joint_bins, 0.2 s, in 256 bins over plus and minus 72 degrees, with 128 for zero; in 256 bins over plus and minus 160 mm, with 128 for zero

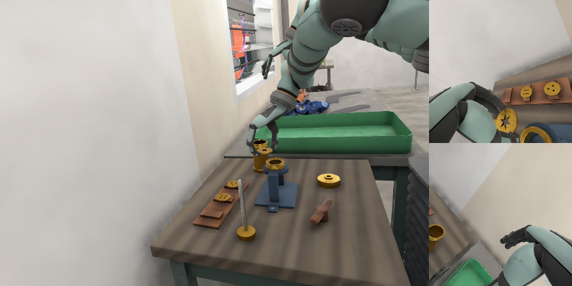R joints 108 91 -68 113 112 -91 78, 540 -278 294, 0 0 -100, 100 0 0, 81, tips 13 -10 103, 18 89 104, 3 90 105. L joints 127 35 -105 96 110 -99 154, 564 41 144, 2 1 -100, -81 -59 -2, 35, tips 13 -14 105, 18 -62 105, 3 -62 105. Torso joints 150. Camera 459 694 391, 32 -89 -31, -95 -29 -14

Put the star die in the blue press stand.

128 128 128 128 128 128 128 255 128 128 128 128 128 128 128 128 128 127 127 129 135 122 131 129 64 128 128 128 128 128 128 128 128 128 128
